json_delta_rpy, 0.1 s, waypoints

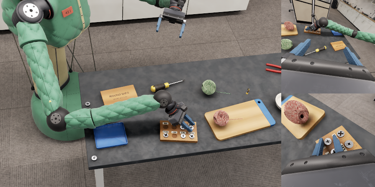R 1008 -140 32, 76 16 -63, 21 -98 0, 31. L 677 142 259, 32 -88 -34, -93 -36 7, 110. Camera 1342 -1195 1611, -32 53 -78, 82 57 5

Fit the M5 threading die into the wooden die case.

{"right": {"position": {"x": -7.7, "y": -11.1, "z": 12.5}, "rotation": {"roll": 0.1, "pitch": 0.1, "yaw": 0.3}, "grip": 0.36}, "left": {"position": {"x": 0.1, "y": 0.2, "z": 0.0}, "rotation": {"roll": 0.0, "pitch": -0.1, "yaw": 0.0}}}
